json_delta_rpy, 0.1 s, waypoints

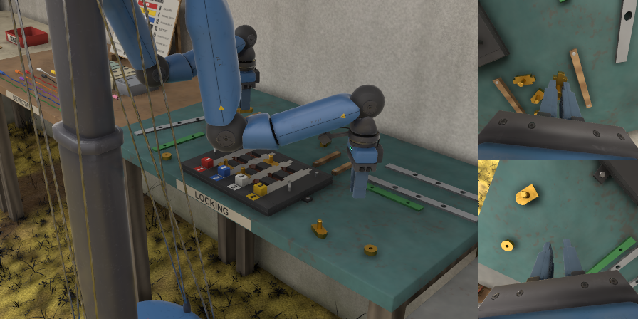R 321 -460 89, 0 0 -100, 67 74 0, 21. L 516 134 87, 1 0 -100, 51 86 1, 11. Base. Camera -714 -1145 769, 61 65 -44, 73 -69 0

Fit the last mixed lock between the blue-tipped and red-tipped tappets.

{"right": {"position": {"x": 0.6, "y": -0.5, "z": 0.3}, "rotation": {"roll": -0.2, "pitch": -0.1, "yaw": 0.1}}, "left": {"position": {"x": -64.0, "y": -55.0, "z": -0.2}, "rotation": {"roll": -0.2, "pitch": 0.2, "yaw": -20.2}, "grip": 0.00}, "base": {"forward": 0.6, "left": -0.5, "turn_left": 0.0}}
